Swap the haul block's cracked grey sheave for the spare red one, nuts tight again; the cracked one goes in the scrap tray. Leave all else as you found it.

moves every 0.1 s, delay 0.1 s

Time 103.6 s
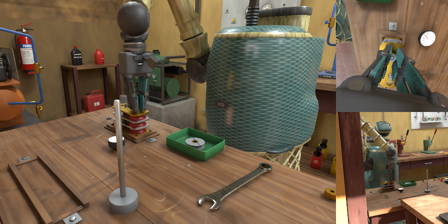C517 R479544408500600500409500459012e494408498

R500499500500510500500
hold
hold
hold
hold
R501500500500478500500e477507509
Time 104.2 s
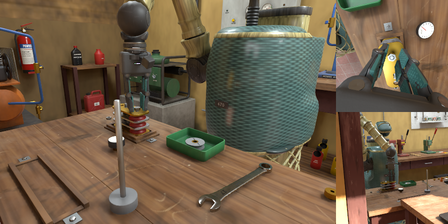C517 R479544408500600500405500467026e497407497

R501500500501455500500e457515518
R499501500500447500500e451521520
R500501499500447500500e452523519
R501500500500448500500
R500500500500447500500e456526515
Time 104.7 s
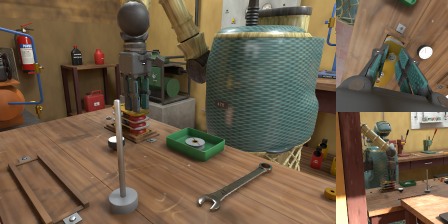C517 R479544407500600500452500412026e478415505

R500500500500447500500e457529513
R500501500501448500500
R500501500501448500500e464530509
R500500500500447500500
R500500500500447499500e468530508
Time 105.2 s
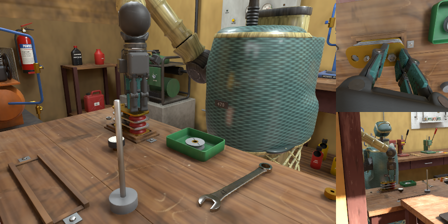C517 R479544407499600500557501418026e453434513

R501500500500447500500
R501501500500447500500e474528504
R501501500501447500500e475529503
R500501500501448500500
R500500500500447500500e480526502
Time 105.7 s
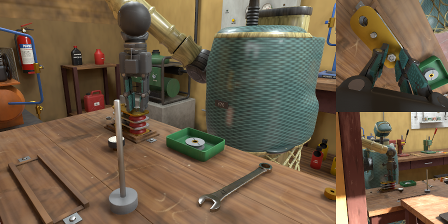C517 R479544408500600500600500494026e441446515

R501499500500447500500
R499501500500447500500e483525501
R500501500500447500500
R501500500501447500500e486523499
R501500500501447500500
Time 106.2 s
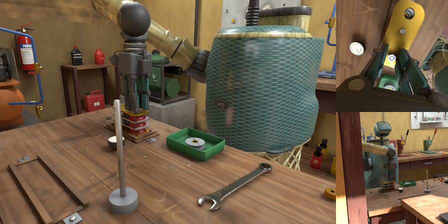C517 R478544408500600500558501581026e432459516

R500501499500447499500e487523498
R500500500500447499500
R500500500500448500500e490520498
R501500500500449500500
R500500500500454500474e492517498
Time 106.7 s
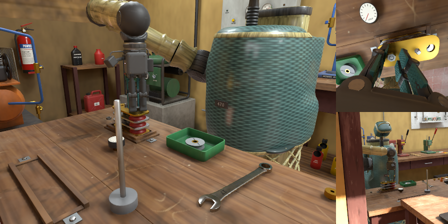C517 R479543408500600500463500593026e425471515

R500500500500470500500
R501501500500487500500
R501500500500496500500
hold
hold
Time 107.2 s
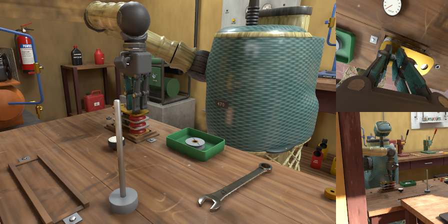C517 R478543408500600500424500565012e423476514

hold
hold
R501500499500522500500e503493500
R501500499500544500500
R501500500500552500500e509482501
R501500500500552500500
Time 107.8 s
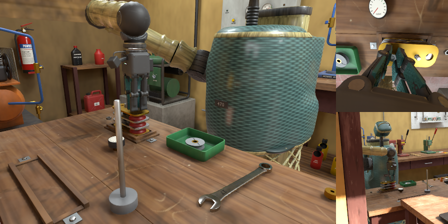C517 R479543408500600500467500594012e425470515

R500500500500552500500e510481501
R500500500500553500500
R500500500500553500500e512480501
R500500500500552500500
R500500500500552500500e513480500
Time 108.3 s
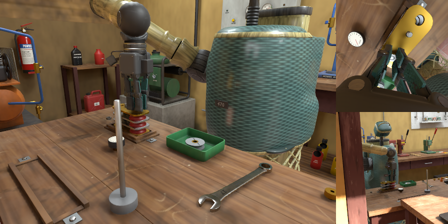C517 R479544408500600500553500585012e430461515

R501500500500553500500
R501500500500552500500e516477499
R501500500500552500500
R500500499500552500500e519476498
R500500499500552500500e520476496
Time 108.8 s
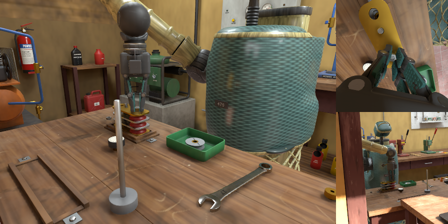C517 R479544408500600500600500502012e439448515

R500500499500553500500e522475496
R500500500500553500500
R500500500500552500500e527473494
R501500499500552500500e528473492
R501500499500552500500
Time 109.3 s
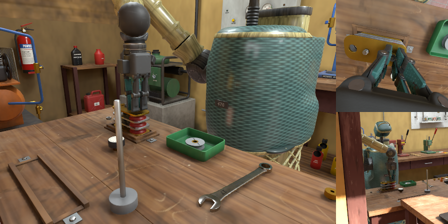C517 R479544408500600500547500412012e455431512

R501500499500552500500e535472490
R501500499500552500500e536474489
R500499499500552500500e539474487
R501499499500552500500e543475485
R501499499500552500500e545476483
